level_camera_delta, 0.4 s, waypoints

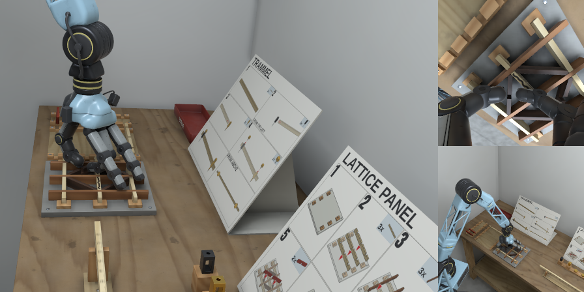R -234 549 1149, 0 100 -1, 85 -1 -53, 16, tips 0 -21 158, 30 125 157, 0 18 160, -30 126 156. Camera 569, 4 38 93, 99 -11 0

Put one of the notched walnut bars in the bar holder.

R500501500500500500490t500505500i500500500m500495500r500499500
